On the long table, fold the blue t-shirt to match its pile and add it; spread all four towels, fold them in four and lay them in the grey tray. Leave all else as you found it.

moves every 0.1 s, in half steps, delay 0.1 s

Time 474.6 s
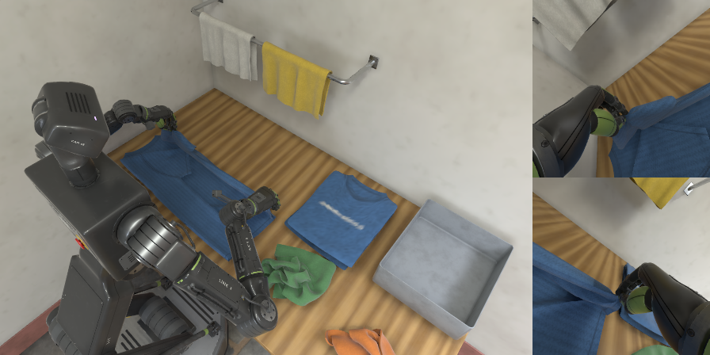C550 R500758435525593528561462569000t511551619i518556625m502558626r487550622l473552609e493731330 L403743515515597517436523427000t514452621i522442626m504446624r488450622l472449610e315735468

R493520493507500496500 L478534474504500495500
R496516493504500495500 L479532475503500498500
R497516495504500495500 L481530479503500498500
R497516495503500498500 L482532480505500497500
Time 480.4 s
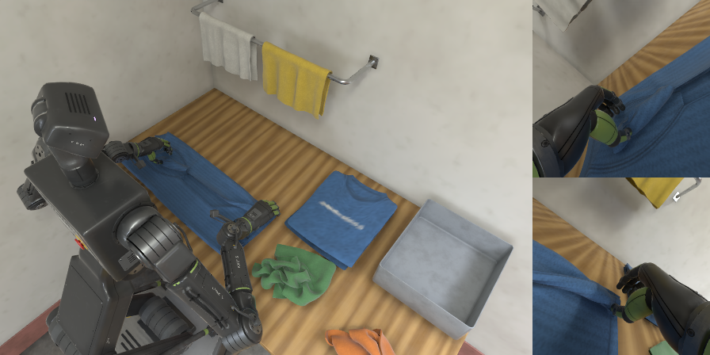C550 R500770435533586538557450565033t515523624i521571625m504571625r487571622l472573609e485736325 L395768506523594526439535429040t515480624i521426625m504426625r488425622l472423610e305741437

hold
Rt500498500i500502500m500502500r500502500l500502500 Lt500503500i500498500m500498500r500498500l500498500
R500498500t500498500
Ri500501500 Lt500502500
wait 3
R499490498498500501500t500497500i500502500m500502500r500503500l500503500 L500492500496500505500t500501500i500499500m500499500
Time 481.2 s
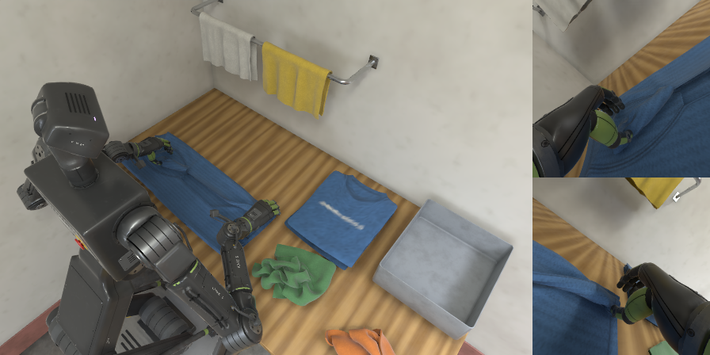C550 R500770435533586538557450565036t515522624i521572625m504572625r487573622l472575609e485736325 L395768506522594526438534429044t515483624i521424625m504424625r487423622l472421610e305741437

R496482498497500502500t500495500i500505500m500505500r500505500l500505500 L499486498493500507500r500499500l500499500
R494478499497500502500i500504500 L499484498491500508500m500499500
R493480500495500503500t500495500i500505500m500505500r500504500l501504500 L499486498489500509500t500501500i500499500m500499500r500498500l500498500
R493480500r500503500l501503500 L501484497489502509500m500499500
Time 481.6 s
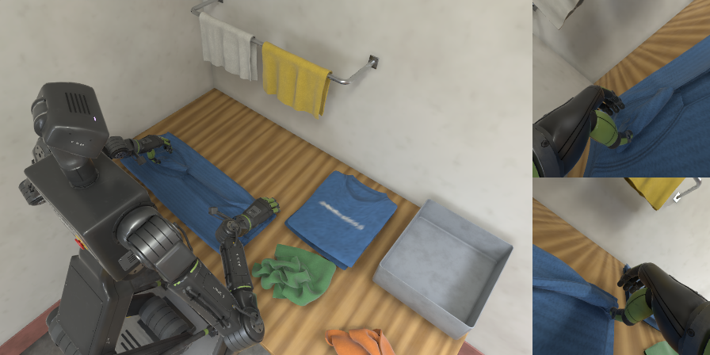C550 R499766434531588536558452566045t515517624i521577625m504577626r487578622l472580609e487735326 L395765505517597520437526427045t515483624i521423625m504423625r487422622l472420610e306740443

R493480500497500502500t500495500i500505500m500504500r500505500l500505500 L501484497489502509500t500502500i500498500m500498500
R492482503495500503500m500503500 L501486497488500510500
R491486504495500503500t500495500i500505500m500505500r500505500l500504500 L502488499488500510500r500499500l501499500
R492490505495500503500l500503500 L504492499488500510500
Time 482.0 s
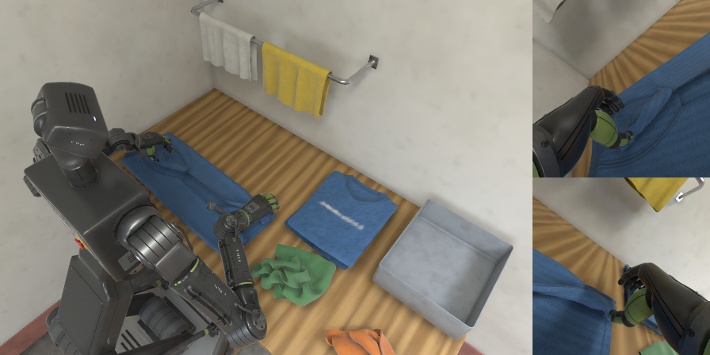C550 R497762435529590533559456568057t514511624i521583625m504583626r487583622l472586609e488735328 L395762505509599511435514426049t515485624i521421625m504421625r487421622l472419610e307738451

R493492507 L504494499488500510500
R490496511498500501500 L504496499489500509500
R487498513 L506498498491500508500
R487500516 L510500501493500507500
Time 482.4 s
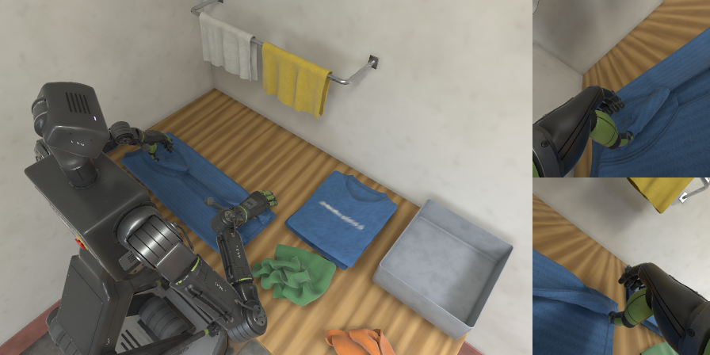C550 R495762437529591531559458568059t514510624i521584625m504584626r487585622l472587609e487737332 L396762504503600504434504425049t515485624i521421625m504421625r487420622l473418610e311738458

R485498522e497514528 L511500502493502507500
R484498527 L514500503491500508500
R480498532 L518500502491500508500
R478498536 L519500504491500508500
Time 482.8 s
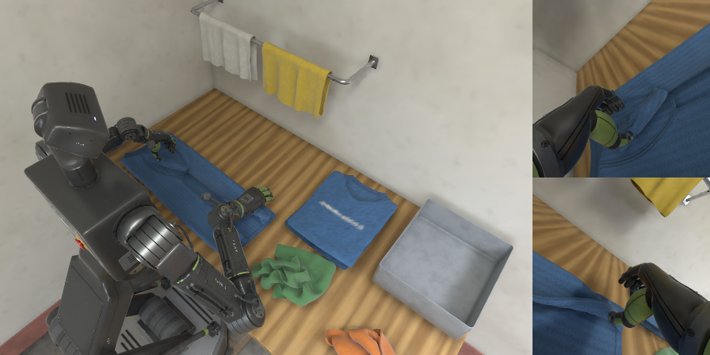C550 R490762444529591531559458568059t514510624i521584625m504584626r487585622l472587609e486741339 L399763505496600496434495425049t515485624i521421625m504421625r487420622l473418610e316739464

R477498539 L519500504489500509500
R475498542501500502500 L521502503489500509500
R474498544 L522504505489500509500
R474498544e485514553 L519504504489500509500
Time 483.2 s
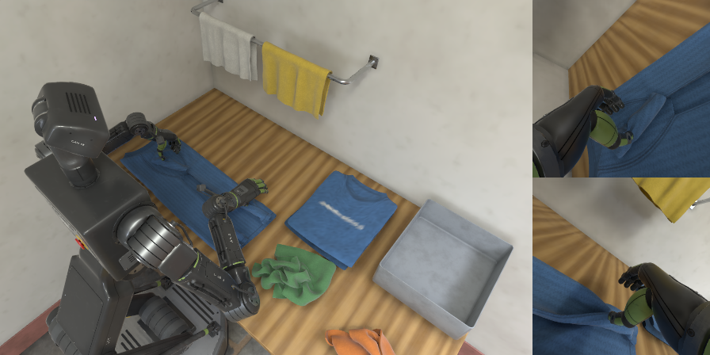C550 R485762454528591531560458568059t514510624i521584625m504584626r487585622l472587609e482746349 L403764506489599488435484426049t515485624i521421625m504421625r487420622l473418610e325740470

R474498541 L517502503489500509500
R475498538 L513504501489500509500
R474502534500500500500 L507506500489500509500
R473516532 L504510499491500508500
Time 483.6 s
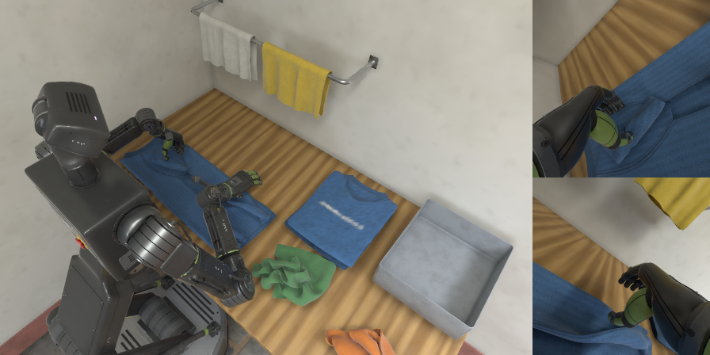C550 R479763462528591531560458568059t514510624i521584625m504584626r487585622l472587609e478748360 L405765506482596480437473428049t515485624i521421625m504421625r487420622l473418610e332740474

R474528529 L502516499493500507500
R479532523 L501514497492500505500
R487526513 L498510497492500505500
R493512504 L499504498
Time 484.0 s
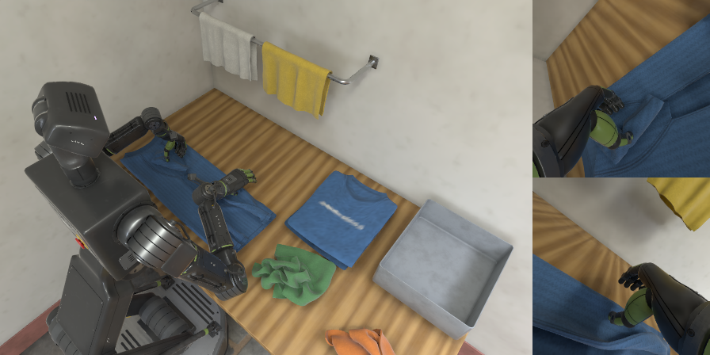C550 R476769467528591531560458568059t514510624i521584625m504584626r487585622l472587609e473751364 L405768506478594475438466429049t515485624i521421625m504421625r487420622l473418610e334740475

L501500497
R499498498
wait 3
R499498496
L499496496
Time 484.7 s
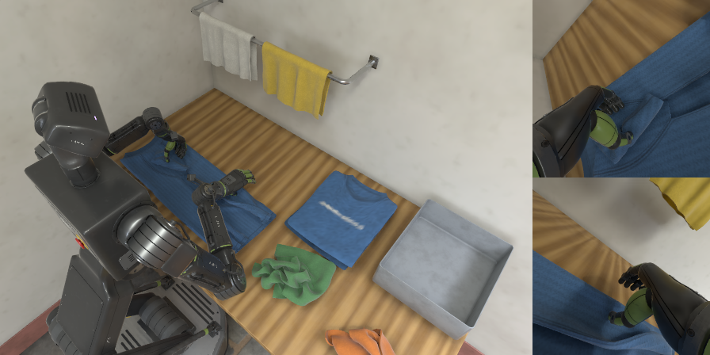C550 R475769467528591531560458568059t514510624i521584625m504584626r487585622l472587609e473751364 L405769506477594474438466429049t515485624i521421625m504421625r487420622l473418610e335740475

hold
hold
R501498497
hold
R503498491e510496493 L494498494
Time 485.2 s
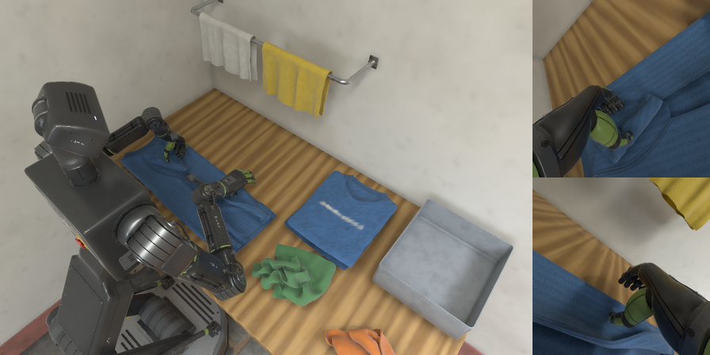C550 R475769467528591531560458568059t514510624i521584625m504584626r487585622l472587609e473751364 L405769506477594474438466429049t515485624i521421625m504421625r487420622l473418610e334740475

R512498478 L486498485
R519498464 L474498474
R525500450 L463498465
R526500445 L457498464
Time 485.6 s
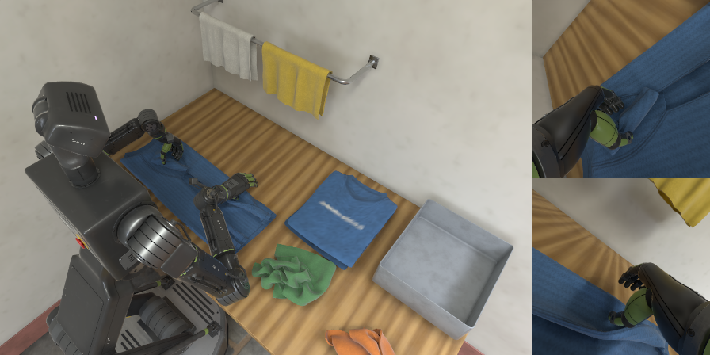C550 R480769459528591531560458568059t514510624i521584625m504584626r487585622l472587609e476749356 L399769500478594475438466429049t515485624i521421625m504421625r487420622l473418610e328740472

R527498446 L458498465
R526498452e525482450 L463498469
R524500456e523480454 L466498474
R520500458e518480455 L466498477
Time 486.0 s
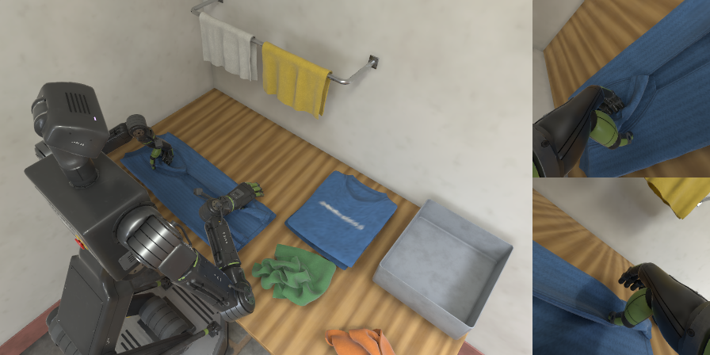C550 R485769448528591531560458568059t514510624i521584625m504584626r487585622l472587609e481746345 L391768494478594475438466429049t515485624i521421625m504421625r487420622l473418610e319738467

R520500461 L467498479
R520500461 L468500480
R518500462 L468500480
R516498463 L470498479
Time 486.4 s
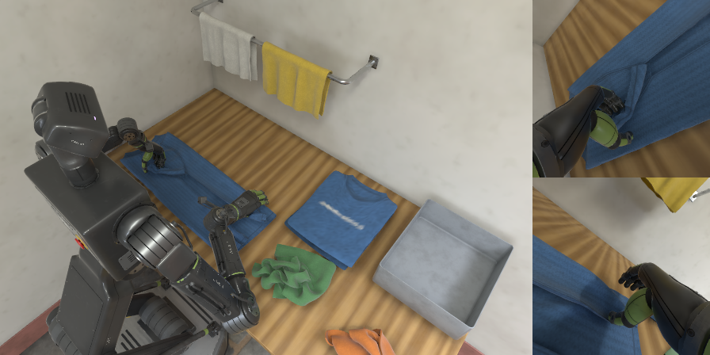C550 R488770441528591532560458568059t514510624i521584625m504584626r487585622l472587609e483742336 L384769491478594475438466429049t515485624i521421625m504421625r487420622l473418610e311736463

R518500462 L471498478
R518500462 L471498478
R517500460 L471498478
R516500463 L475498480
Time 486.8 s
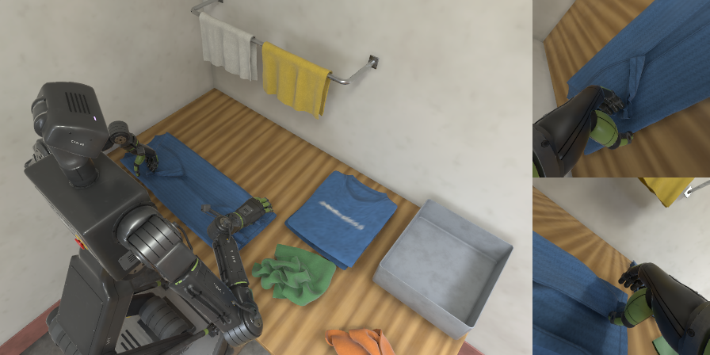C550 R492770433528591531560458568059t514510624i521584625m504584626r487585622l472587609e486736327 L378768486478594475438466429049t515485624i521421625m504421625r487420622l473418610e304733457

R514500470 L477498484
R507500478498500501500 L482498488e481486489
R502498484496500505500 L486496490
R502492489493500507500 L488492493
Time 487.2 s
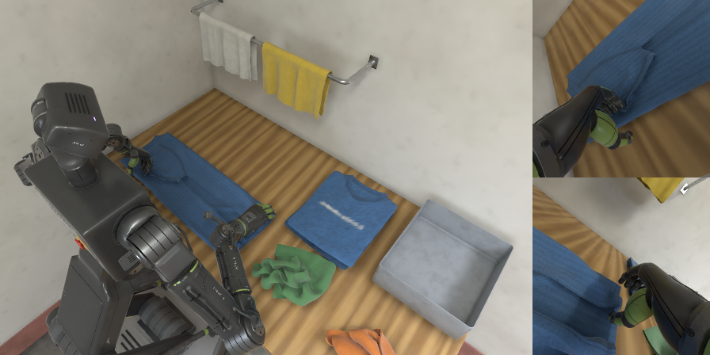C550 R494770427526592530561461569060t514510624i521584625m504584626r487585622l472587609e487732322 L374768483478594475438466429049t515485624i521421625m504421625r487420622l473418610e299730454

R503486493491500508500e522480505 L491486494
R501480494491500508500 L492482495
R499474496489500509500 L492478495
R499472496488500508500 L493474497
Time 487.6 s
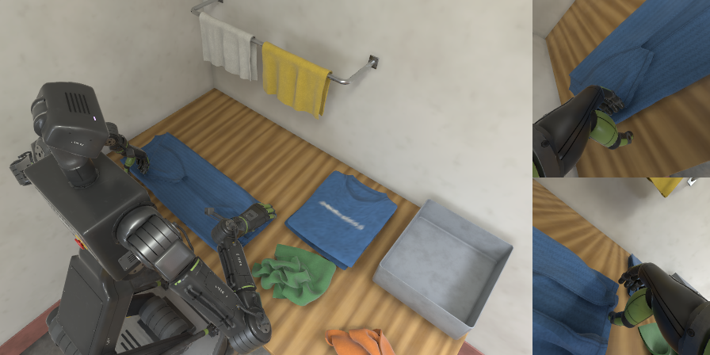C550 R494766426521595524563469571060t514510624i521584625m504584626r487585622l472587609e492728323 L372764482478594475438466429049t515485624i521421625m504421625r487420622l473418610e298728453

R499468496490498507500 L494470499
R501466497491498508500 L497476499
R501466497491500508500 L500488500
R499472498493500507500 L500496500
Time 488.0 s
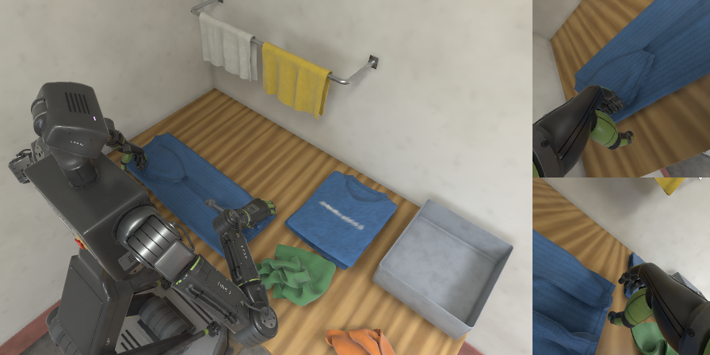C550 R494759425515597517564477573060t514510624i521584625m504584626r487585622l472587609e496726326 L371760482478594475438466429049t515485624i521421625m504421625r487420622l473418610e298727455

R500486500
hold
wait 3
R501500502
hold
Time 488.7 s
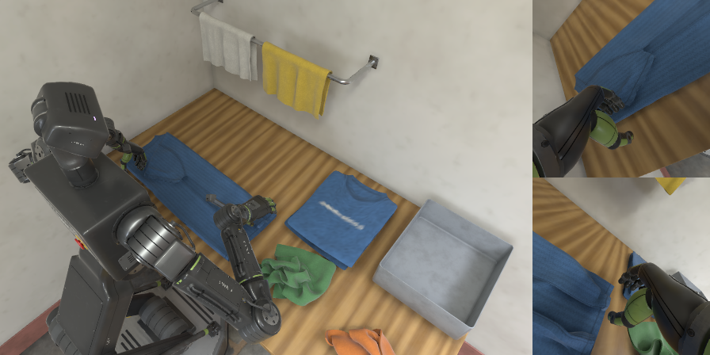C550 R494757425513598516564479574060t514510624i521584625m504584626r487585622l472587609e496725327 L371760482477594474438466429049t515485624i521421625m504421625r487420622l473418610e298727455

hold
hold
R505496508500498500500 L521492503
R511492517497494499500 L542484509503498498500
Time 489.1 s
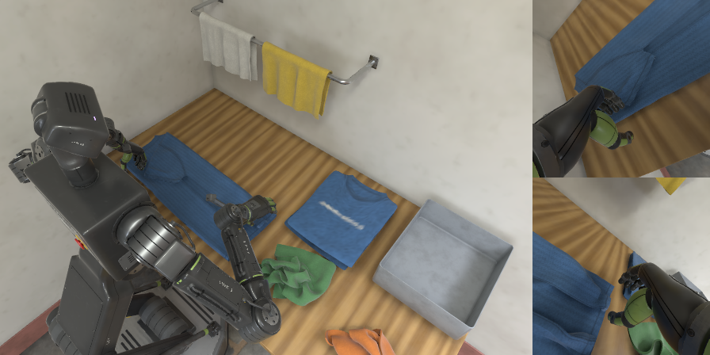C550 R494757426513598516564480574060t514510624i521584625m504584626r487585622l472587609e497725328 L373759482478594474438466429049t515485624i521421625m504421625r487420622l473418610e299727457

R516490521496492501500 L553482511505498497500
R514488522497492502500 L556484509505498497500
R515488523498490501500 L559482509505498497500
R516486525498490501500 L565480508504498495500e556502559
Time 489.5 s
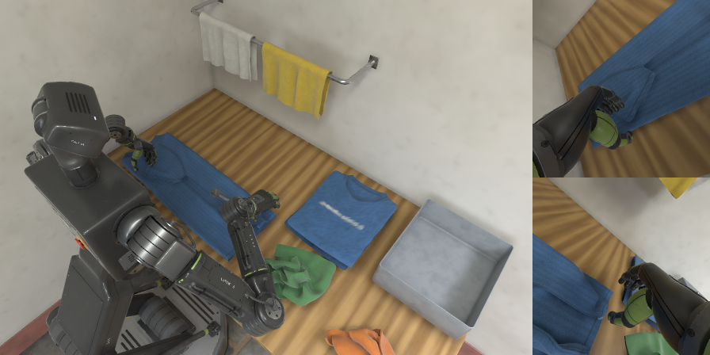C550 R497755431511598514559482579060t514510624i521584625m504584626r487585622l472587609e499724332 L385756485480595478438470427049t515485624i521421625m504421625r487420622l473418610e310731468

R519488528498490501500 L569482507506498494500e557488565
R521488532498488501500 L575482508506496494500e563490564
R523488535497486502500 L581482507506496494500e579502551
R524488537497486502500 L588482507507498493500e588506543
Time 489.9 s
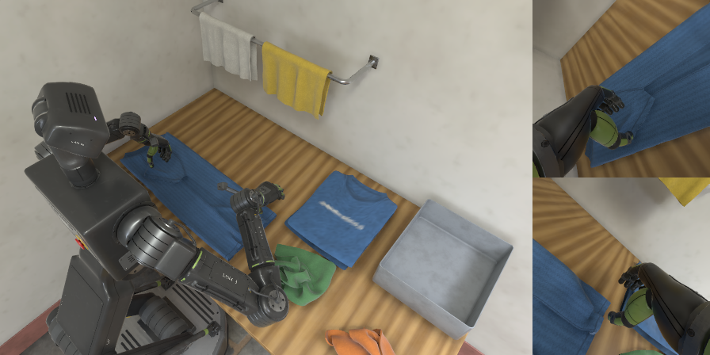C550 R502753438509599512552485584060t514510624i521584625m504584626r487585622l472587609e502723338 L402752487484597481439475425049t515485624i521421625m504421625r487420622l473418610e324730481

R526492540497486502500 L591484505507498493500e592506535
R527494542497486502500 L593488504507496493500e596512523
R527492545497484502500 L597490501509496492500
R528494544496484501500t501501500i500499500m500499500r500499500l500499500 L596492497509496492500
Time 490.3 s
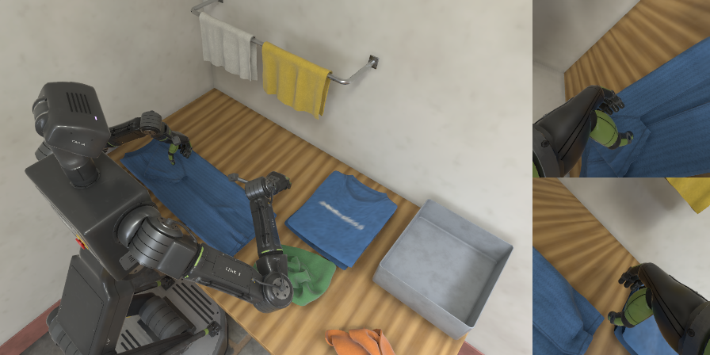C550 R509752449505599510541489590060t514510624i521584625m504584626r487585622l472587609e505722346 L426750488490599487440484422049t515485624i521421625m504421625r487420622l473418610e345732487

R530496545496484501500 L597496494507496493500
R528498546496482501500t500502500r500498500l500498500 L597500494508496495500
R528498546496482501500t500506500i500497500m500499500 L591502493508496495500
R527500545496484501500t500501500i499500500r500498500l500498500 L587502491507496493500
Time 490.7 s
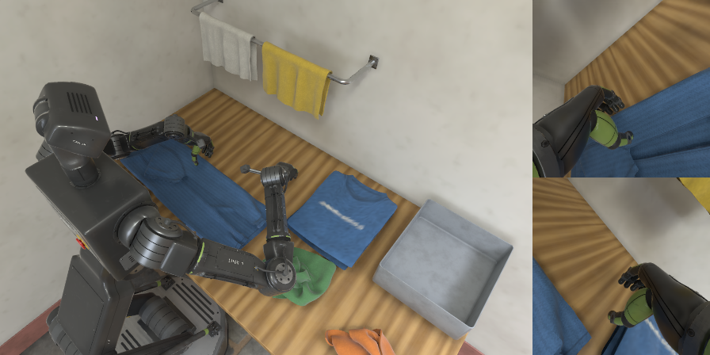C550 R515752457503600507531493595056t515512624i521583625m504583626r487583622l472585609e506720357 L444750487493599492442489419049t515485624i521421625m504421625r487420622l473418610e366734485

R526502543496484501500t500505500i500497500m500498500 L583504489506496494500
R524504540496484501500t500499500i500499500m500499500r500498500l500499500 L577504490506498494500
R522504538496486501500t500504500i500497500 L572506489507498496500
R520504537497488499500t500499500i500499500m500499500l500499500 L564508489505496497500
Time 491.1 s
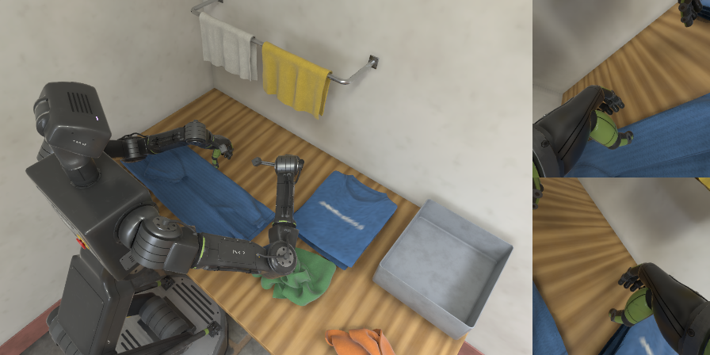C550 R521754467501600503518497598051t515515624i521580625m504582626r487581622l472583609e507717367 L464752485496600496443495418049t515485624i521421625m504421625r487420622l473418610e381733481

R517504534497490499500m500498500 L557508489504496495500
R518504531497490499500t500499500m500499500r500499500l500499500 L554508488504498495500
R517504530497490499500i500499500m500498500 L550508489505498497500e539488486
R515504526497492499500 L544506490504498495500
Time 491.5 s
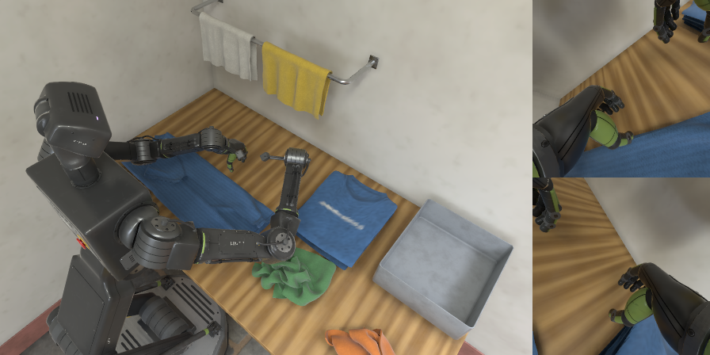C550 R525755474500600500510500599051t515514624i521580625m504580626r487580622l472582609e506715377 L476754483499600499445499416049t515485624i521421625m504421625r487420622l473418610e391731477

R507502514 L524504494
R501498504500498500500
L497496499
L497496499500500500500
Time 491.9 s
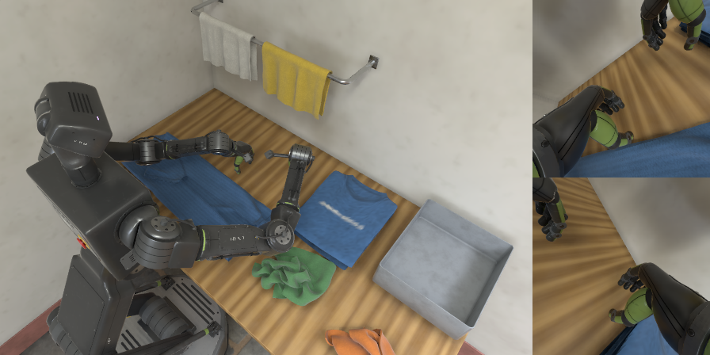C550 R526756475500600500509500600050t515514624i521579625m504580626r487580622l472582609e505714380 L478755482500600500445500416049t515485624i521421625m504421625r487420622l473418610e393730476

hold
R497498499
hold
R494496499 L496498501
L494498502
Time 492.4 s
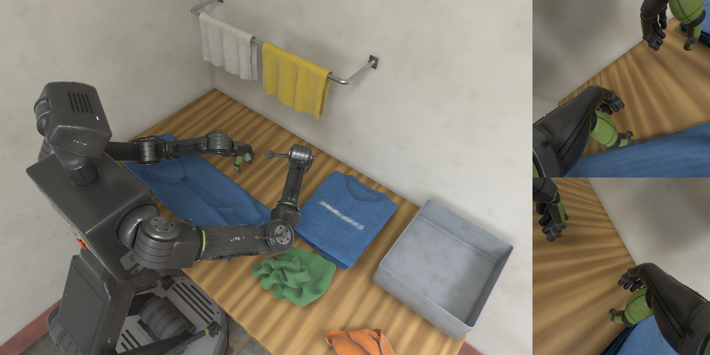C550 R526756475500600500509500600050t515514624i521579625m504580626r487580622l472582609e505714380 L478755482500600500445499416049t515485624i521421625m504421625r487420622l473418610e393730476

hold
hold
hold
B500500502
B499500509
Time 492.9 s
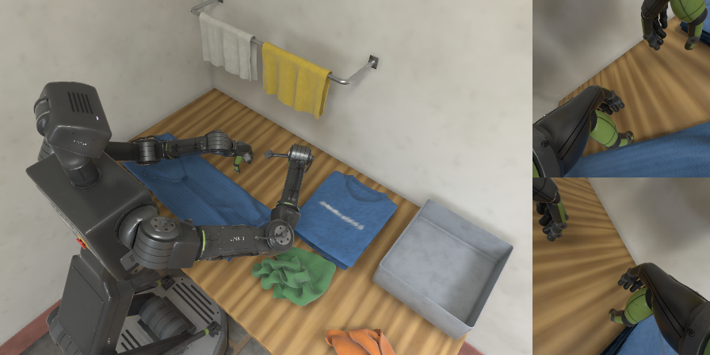C550 R526756476500600500509500600050t515514624i521579625m504580626r487580622l472582609e505715380 L478755483500600500445499416049t515485624i521421625m504421625r487420622l473418610e393730476

B498500520
B498501530
B497501540
B496501548
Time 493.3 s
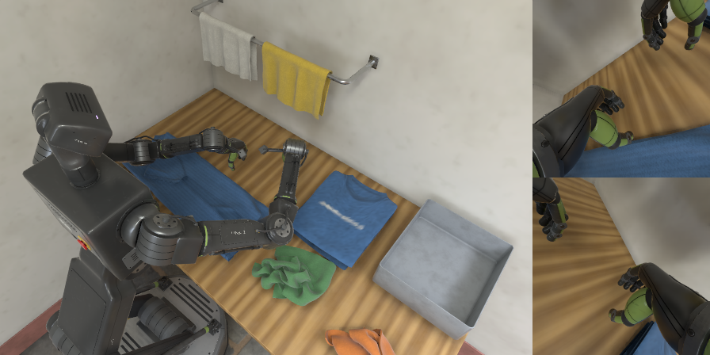C550 R515756488500600500498500600050t515514624i521579625m504580626r487580622l472582609e504715389 L466755491500600500454499411049t515485624i521421625m504421625r487420622l473418610e384730476

B496501557
R496496498 B495501563
B494501569
B494501573
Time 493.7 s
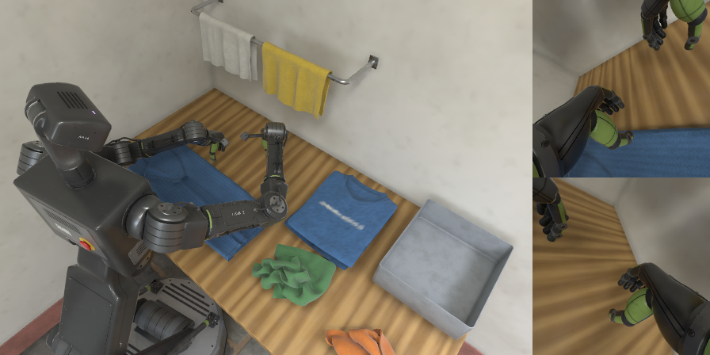C550 R490756509500600500479500598050t515514624i521579625m504580626r487580622l472582609e500715409 L442755502500600499473499404049t515485624i521421625m504421625r487420622l473418610e365730472

B494501578
R497498499 B494501579
B494501581
B494501579
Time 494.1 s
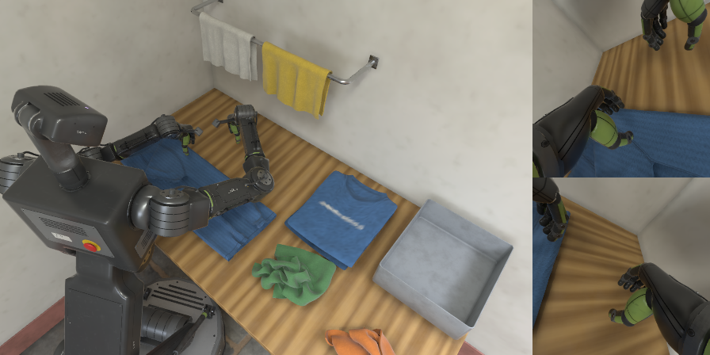C550 R460756526500600500459500591050t515514624i521579625m504580626r487580622l472582609e489715432 L415755509500600499493499400049t515485624i521421625m504421625r487420622l473418610e343730461

L499498498 B494501578
B494501575
B495501570
B495501563
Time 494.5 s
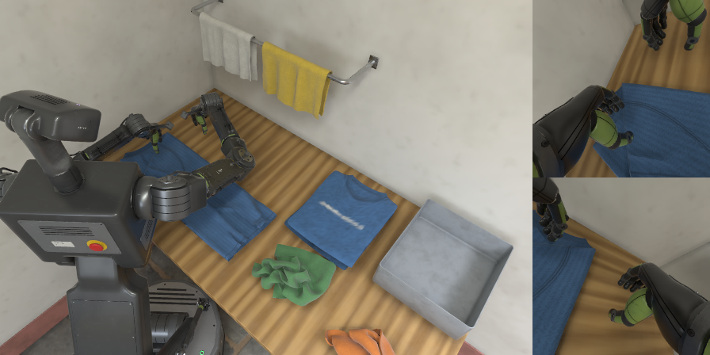C550 R420756537500600500437500578050t515514624i521579625m504580626r487580622l472582609e473715452 L381755509500600499518499402049t515485624i521421625m504421625r487420622l473418610e325730447

B496501557
B496501549
B497501540
B498501531
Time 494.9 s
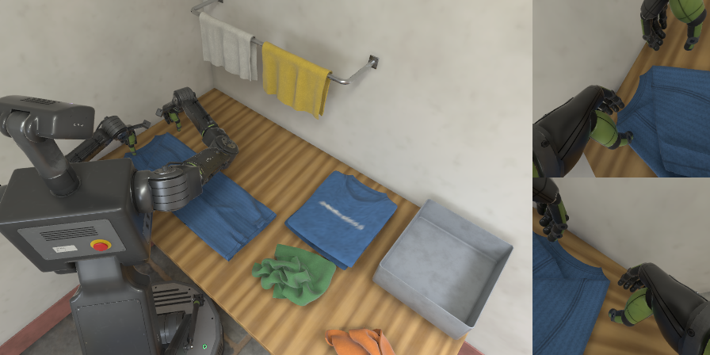C550 R399756539500600500428500569050t515514624i521579625m504580626r487580622l472582609e461714463 L364755506500600499531499405049t515485624i521421625m504421625r487420622l473418610e315730436

B499501521
B499500510
hold
hold
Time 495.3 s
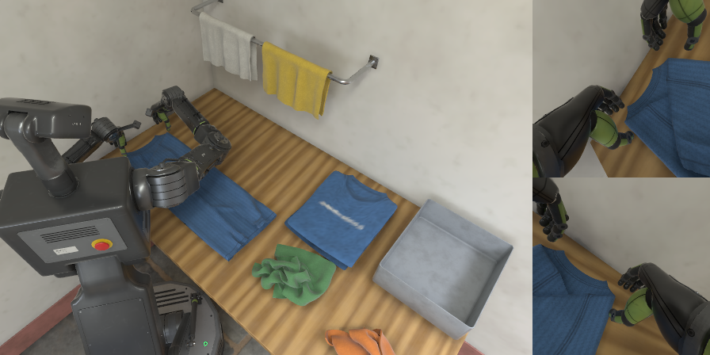C550 R392756539500600500425500566050t515514624i521579625m504580626r487580622l472582609e457714465 L358755505500600499535499406049t515485624i521421625m504421625r487420622l473418610e313730432

hold
hold
hold
R501506497t500499500i500501500 L497506499500498500500t500501500i500499500m500499500r500499500l500499500
R503514498m500501500r500501500l500501500 L497514499t500502500i500498500
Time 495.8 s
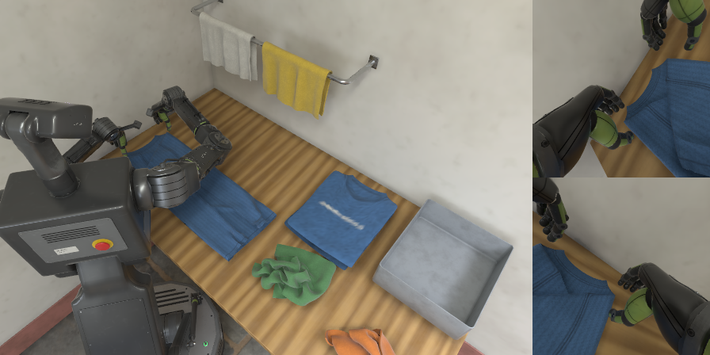C550 R393757539500600500425500566050t515514624i521580625m504580626r487580622l472582609e457715465 L358756505500600499535499406050t515486624i521421625m504420625r487420622l473418610e313731432

R503522498 L497522499500496500500
R503524498t500498500i500502500m500502500r500502500l500502500 L496524501502494499500t501502500i500498500m500498500r500498500l500499500
R502528496 L496528501502494499500
R502532499500498500500t500498500i500502500m500502500r500502500 L494532499500494500500t500502500m500498500r500498500l500498500
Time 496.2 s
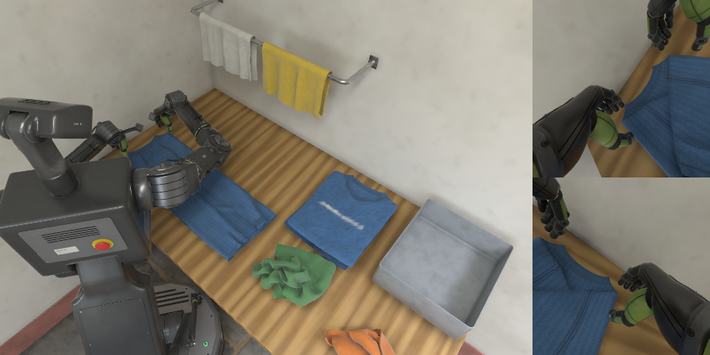C550 R394763539500600500425500566054t515513624i521581625m504581626r487582622l472584609e457717464 L358762506500600500539500408054t515487624i521419625m504419625r487418622l473416610e313733431

R501536497 L497534499500494500500i500499500
R501534497 L497532499503494501500
R502530499 L499530498
R499526498 L498526497500498500500
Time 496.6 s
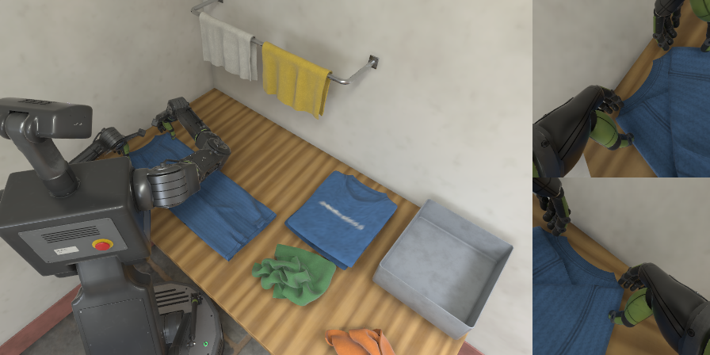C550 R394770539500600500425500566055t515512624i521582625m504582626r487583622l472584609e456720463 L358769506500600500542500409056t515489624i521418625m504418625r487418622l473415610e315735429

R498520497 L498520497
R498516497 L498516497
R499508498 L499510498
R499502498
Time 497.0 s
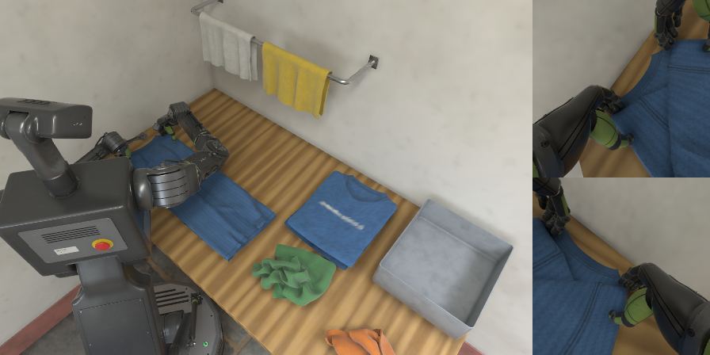C550 R394774539500600500425500566056t515512624i521582625m504582626r487583622l472584609e455721462 L358773506500600500542500409056t515489624i521418625m504418625r487418622l473415610e315736428

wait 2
R498498497 L499498498
R498500497 L499502498
R499502498 L498504497
R499504498 L498504497
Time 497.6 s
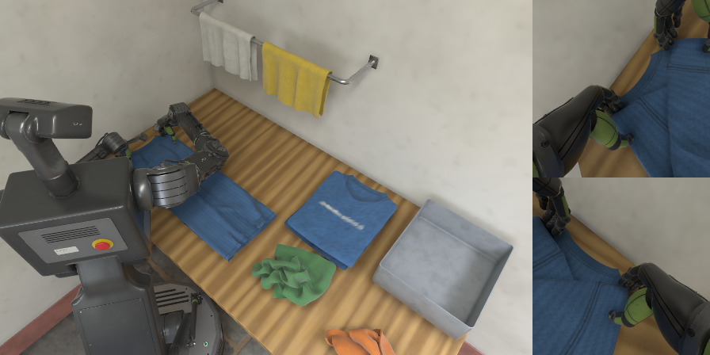C550 R394775539500600500425500566056t515512624i521582625m504582626r487583622l472584609e455721462 L358773506500600500542500409056t515489624i521418625m504418625r487418622l473415610e315736428

R498504497 L499504498
R499504498 L499506498
R501506497
Rt501500500 Lt501500501
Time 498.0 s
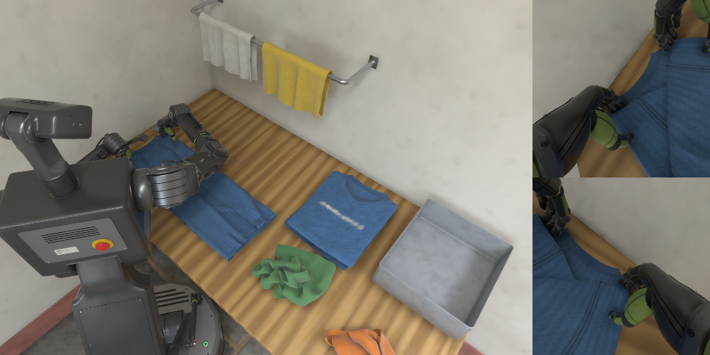C550 R394775539500600500425500566056t514511624i521582625m504582626r487583622l472584609e454722462 L358774506500600500542500409056t514489624i521418625m504418625r487418622l473415610e316736428

hold
L498506497
Rt501504500i500498500m500499500r500494500l500494500 Lt501495500i500502500m500501500r500506500l500506500
R501506497t501511499i500495499m500497499 Lt501488499i500506500m500503500
Rt501517498i500492499m500495499 Lt502480497i500510499m500505499
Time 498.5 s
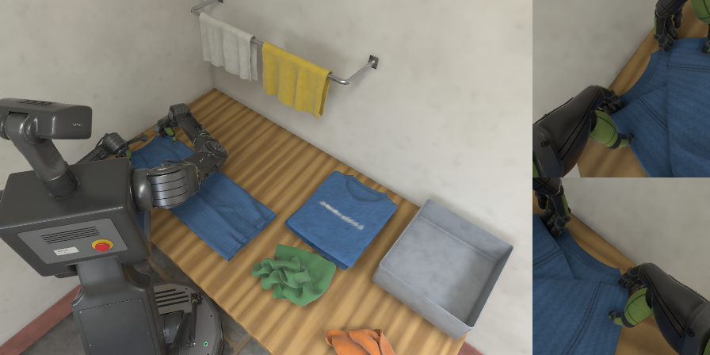C550 R394776539500600500425500566051t515514624i521579625m504581625r487578622l472579609e454722462 L358774506500600500542500409050t515485624i521421625m504420625r487423622l473421610e316736428

Rt501517498i500492499m500495499r500497500l500498500 Lt502479497i500510499m500506499r500503500l500503500
Rt501518497i500491499m500494499r500496500l500497500 Lt502482497i500510499m500507499r500505500l500505500
Rt501509499i500494500m500494500r500495500l500495500 L496504498t500493499i500506500m500506500r500506500l500507500
R499504496t501505500r500494500l500495500 L498504497t500499500i500503500l500504500
